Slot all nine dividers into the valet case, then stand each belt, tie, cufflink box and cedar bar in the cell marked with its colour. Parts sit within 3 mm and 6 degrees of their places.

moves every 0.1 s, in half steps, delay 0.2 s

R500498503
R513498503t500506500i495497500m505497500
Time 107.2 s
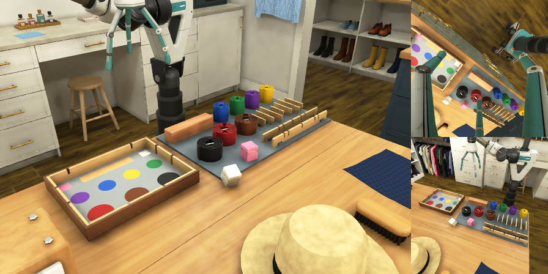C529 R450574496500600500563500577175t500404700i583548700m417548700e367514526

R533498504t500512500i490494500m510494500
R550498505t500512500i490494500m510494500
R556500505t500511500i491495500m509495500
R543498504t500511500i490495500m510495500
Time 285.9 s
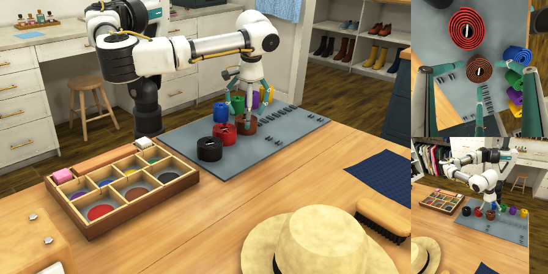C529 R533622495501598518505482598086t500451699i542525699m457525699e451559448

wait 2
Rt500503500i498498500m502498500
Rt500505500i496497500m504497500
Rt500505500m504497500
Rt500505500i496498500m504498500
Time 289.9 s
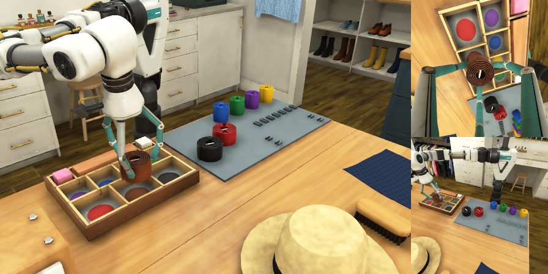C529 R460610415501598518505482598071t500459699i537521699m464521699e384556448

Ri486490498
hold
hold
hold
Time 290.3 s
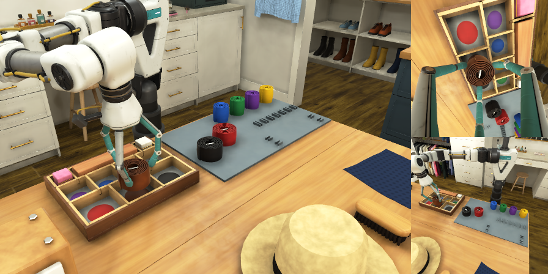C529 R458615414501598518505482598071t500458699i537521699m464521699e383556449

hold
hold
hold
R501496506
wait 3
R500504503
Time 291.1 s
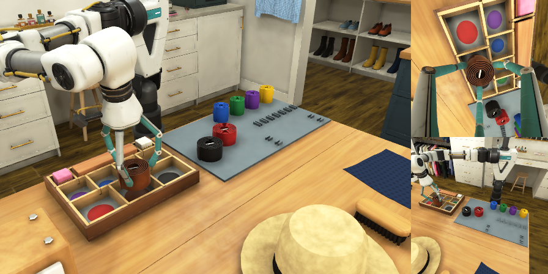C529 R459615414501598518505482598071t500458699i537521699m464521699e383556449

R502512504
R502522504
R502530504499500502500
R500532503
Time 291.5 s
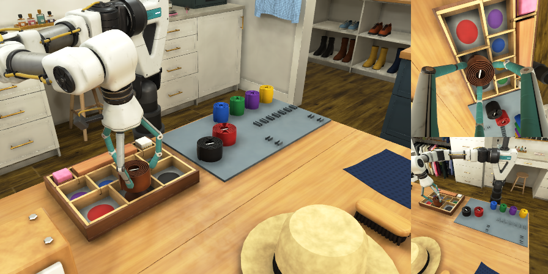C529 R459616414501598518505482598071t500458699i537521699m464521699e383556449

R500530503
R499524504
R499516504
hold
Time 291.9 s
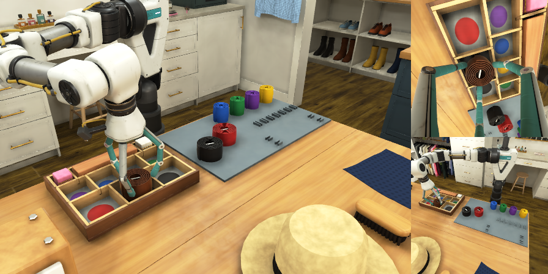C529 R459623414500598517505483598071t500458699i537521699m464521699e383557449

hold
hold
R499496502
R497494500
R497494500
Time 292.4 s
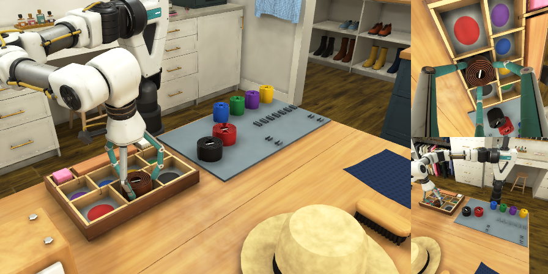C529 R459624414500599517505483598071t500458699i537521699m464521699e383558449

R496494499i485491497m513491498
R496496502
R497500503
hold
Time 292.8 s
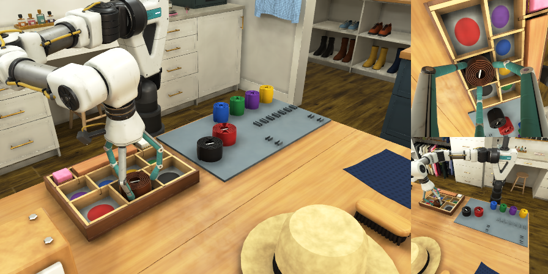C529 R459624413500599517505483598071t500458699i537521699m464521699e383558449

hold
Rt500508499i490493498m510493498
Rt500503500i496498500m503498500
Rt500499500i501500500m499500500
Rt500499500i501501500m499501500
Rt500498500i502501500m499501500
Rt500498500i502501500m498501500
Rt500494500i505502500m496502500
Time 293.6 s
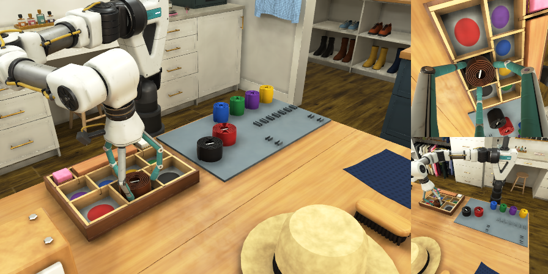C529 R458625414500599517505483598075t500457699i538522699m462522699e382558449

Ri505502500m496502500
Ri504502500
Ri501501500
R500496503
